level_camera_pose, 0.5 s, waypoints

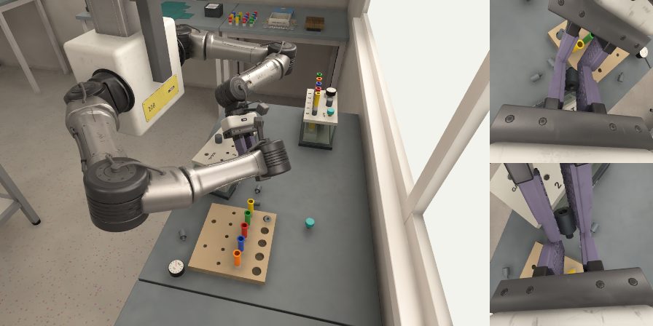R 21 573 628, -25 70 66, 94 0 35, 24. L 10 551 656, 26 71 -66, -84 -17 -52, 18. Base. Camera 739, 0 67 74, 100 -1 0
R505643407475570566594500535024 L503638414526571434416483448018 B500500500

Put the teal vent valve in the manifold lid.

R510641401476573564592497538024 L498634419524575439417483447000
